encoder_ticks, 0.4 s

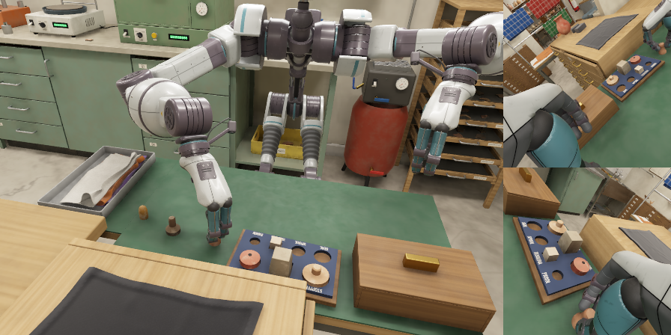R joints 109 38 -65 85 66 -66 13, 918 -133 43, 1 0 -100, 86 50 1, 12, tips 22 39 153, 30 71 154, 5 72 155. L joints 149 65 -102 108 86 -61 26, 771 305 188, 0 1 -100, -94 33 0, 49, tips 21 -23 153, 30 -93 155, 6 -93 155. Torso joints 273. Camera 1501 22 576, -84 -11 -53, -15 99 3
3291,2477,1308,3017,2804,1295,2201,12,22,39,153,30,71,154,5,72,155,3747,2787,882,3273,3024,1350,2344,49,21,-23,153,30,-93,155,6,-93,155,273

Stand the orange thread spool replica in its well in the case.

3299,2476,1312,3018,2808,1285,2202,0,21,46,152,30,68,153,6,68,154,3747,2787,882,3273,3023,1350,2344,50,21,-23,153,30,-93,155,6,-93,155,273
